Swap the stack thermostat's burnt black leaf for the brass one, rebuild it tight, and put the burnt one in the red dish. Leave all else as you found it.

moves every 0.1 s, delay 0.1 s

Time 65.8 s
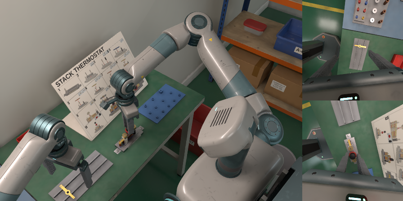C548 R474739423501600500465500594032e541651471 L431717357500600500406500535128e402667279

R501499500500573501500
R501499500500572501500e500477485
R501499500500572500500
R502499500500572500500
R501499499501572500500
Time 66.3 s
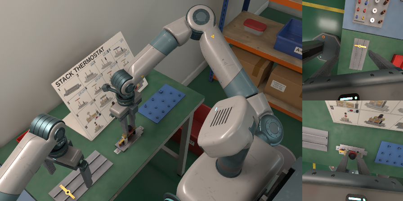C548 R474739423500600500575500566032e541638463 L431717357500600500406500535128e402667279

R501499500501572500500e496473475
R501499500500572500500
R502498500500572500500
R502498500500572500500
R501499500500557500500
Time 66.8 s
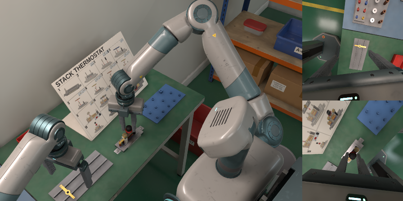C548 R474739423500600500596500473032e540628454 L431717357500600500406500535128e402667279

R501499500500534500500
hold
hold
hold
R501499500500495500480
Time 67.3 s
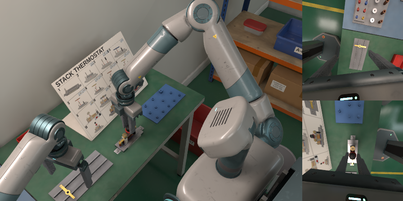C548 R474739423500600500570500429032e539623448 L431717357500600500406500535128e402667279

R501499499500475500500
R501500500500452500500
R502500500500435500500
R502500500500429500500
R502500500500428500500e501529527
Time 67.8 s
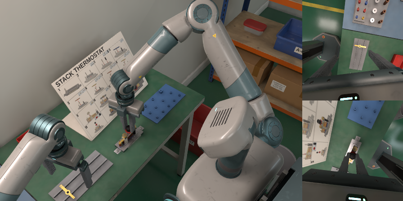C548 R474739423500600500598500478023e540630456 L431717357500600500406500535128e402667279

R501500500499428500500
R501500500499428500500
R501500500499428500500e501528521
R501500500499428501500
R501500500499428500500
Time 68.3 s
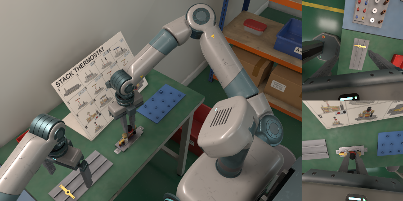C548 R474739423500600500572500570023e541640465 L431717357500600500406500535128e402667279

R502500500500428500500e499526515
R502500500500428500500
R502500500499428500500e499523512
R502500500499427500500
R502500500499427500500
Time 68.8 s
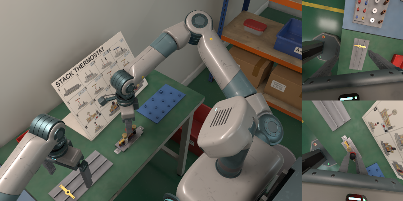C548 R474739422500600500460500592023e541652472 L431717357500600500406500535128e402667279

R502500500500428500500e498522509
R502500500500428500500
R501500500500428500500
R501500500500428500500e497519506
R501500500500428500500
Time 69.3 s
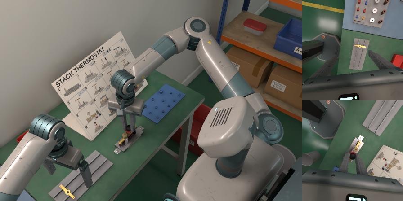C548 R474739422500600500400500506023e540662475 L431717357500600500406500535128e402667279

R501500500500427500500
R501500500500427500500e497517504
R501500501500429500500
R501500500500430500500
R501500500500431500500e497516503
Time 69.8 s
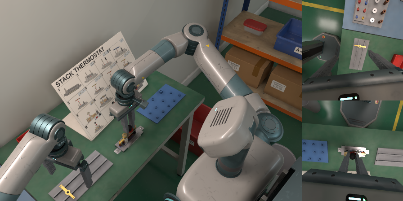C548 R474739423500600500440500420023e539667477 L431717357500600500406500535128e402667279

R501500500500433500500
R501500500500450500500
R501500500500474500510
R501500500500509500509
R501500500500539500500e501491498
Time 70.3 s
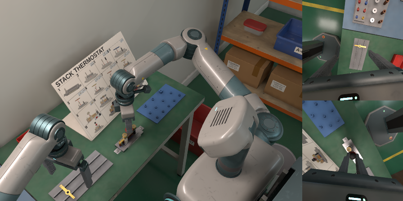C548 R474739423500600500520500402024e538673478 L431717357500600500406500535128e402667279

R502499500501559500500
R502498500501567500500
R501498499501570501500e502485497
R501499500500571501500
R501499499500572500500e502484496
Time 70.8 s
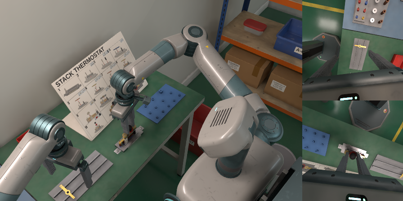C548 R474739423500600500445501417032e539668477 L431717357500600500406500535128e402667279

R502499500500572500500
R501499500500572500500
R501499500500572500500e502483495
R502499500500572500500
R501499500500572501500
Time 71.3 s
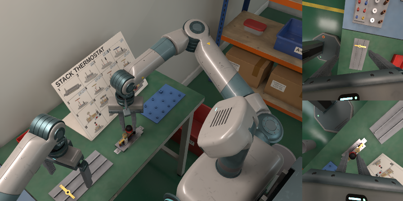C548 R474739423501600500402501522032e540659474 L431717357500600500406500535128e402667279

R501499499500572501500e501481492
R501499500500572500500
R501499500500572500500
R502499500500573500500e500479489
R502499500501573500500
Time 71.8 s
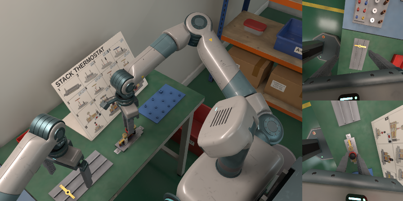C548 R474739423500600500475500597032e541650471 L431717357500600500406500535128e402667279

R502499500501573500500
R501499500501572500500e499477485
R501499500500572500500
R501499500500572500500
R501499500500572500500e498474480
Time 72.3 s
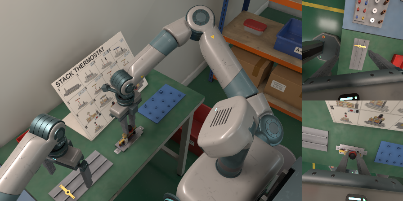C548 R474739423500600500568500574032e541641465 L431717357500600500406500535128e402667279

R501499500501572500500
R501499500501572500500
R502499499501572500500
R502499500500572500500
R502499500500557500500
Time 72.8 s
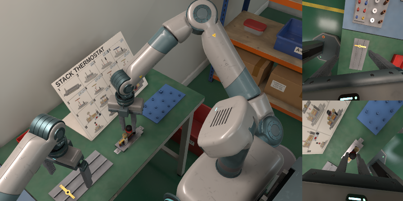C548 R474739422500600500593500463032e540627452 L431717357500600500406500535128e402667279

R501499500500533500500
R501499500500513500500
hold
hold
R502499500500495500480
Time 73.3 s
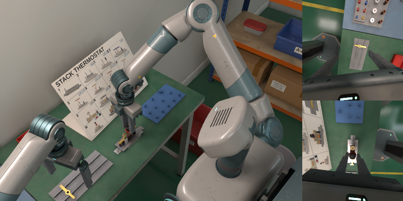C548 R474739423500600500570500429032e539624449 L431717357500600500406500535128e402667279

R502499500500475500500
R501499500500452501500
R501499500500436501500
R501499500500430500500
R502499500500428500500e501529526
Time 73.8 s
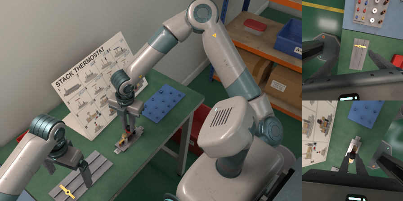C548 R474739423500600500598500478022e540631457 L431717357500600500406500535128e402667279

R501499500499428500500
R501499500499428500500
R501499500499428500500e500528520
R501499500499428501500
R501499500499427501500
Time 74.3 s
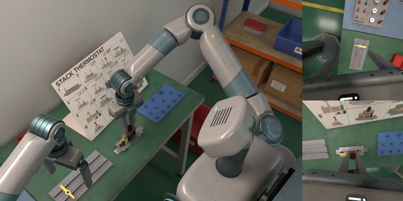C548 R474739423501600500572499570022e541641465 L431717357500600500406500535128e402667279

R502499500499427501500e501525515
R502499500500428500500
R502499499500428500500
R502499499500428500500
R501499500499428500500e498523510
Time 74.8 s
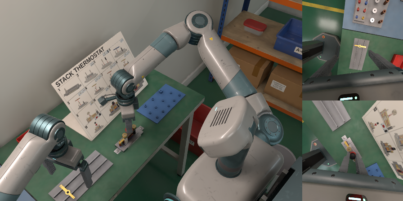C548 R474739423500600501460499592022e541653472 L431717357500600500406500535128e402667279

R501499500499428500500
R501499500500428500500
R502499500500427500500e497520506
R502499500500427500500
R502499500500428500500
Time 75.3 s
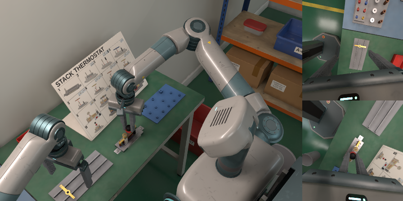C548 R474739423500600500400500506022e540662476 L431717357500600500406500535128e402667279

R502499500500428500500e497517504
R502499500500428500500
R502499500500429499500
R501499500500430499500e495515502
R501499500501431500500
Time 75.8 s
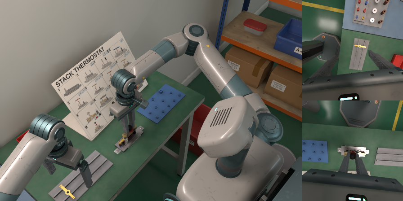C548 R474739423500600500449499414022e539670477 L431717357500600500406500535128e402667279

R502499500500432500500
R502499500501450500500
R502499500500474500510
R501499500501509500500e500496499
R501499500500539500500
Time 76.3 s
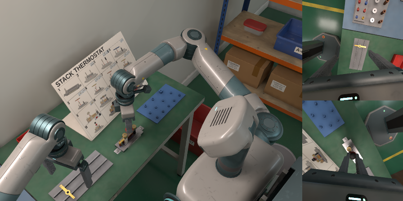C548 R474739423500600500521500402030e538674478 L431717357500600500406500535128e402667279

R501499500501559500500
R501499500500567500500e501486497
R501500500500570500500
R501499500500571500500
R502499500500572500500e502485496
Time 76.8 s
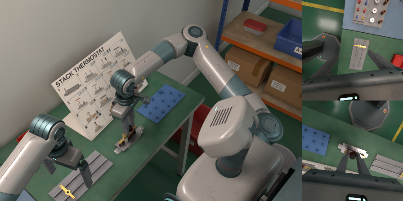C548 R474739423500600500445500417032e539668477 L431717357500600500406500535128e402667279

R502499500500572500500
R501499500500572500500
R501499500500572500500e501483494
R501499499500572500500
R501499500501572500500
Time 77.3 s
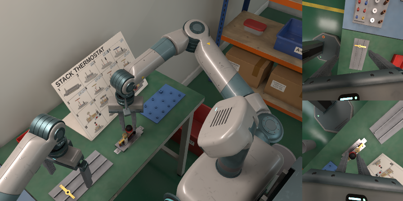C548 R474739423501600500402501522032e540659474 L431717357500600500406500535128e402667279

R502499500501572500500e501480492
R502499500500573501500
R501499500500573501500
R502499500500572500500e501480490
R501499500500572500500
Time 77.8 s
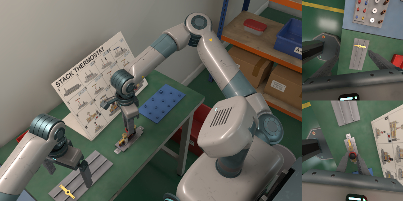C548 R474739423500600500465500594032e541652472 L431717357500600500406500535128e402667279

R501498500501572500500
R501499499501572500500e499476485
R502499499500572500500
R501499500500572500500
R501499500500572500500
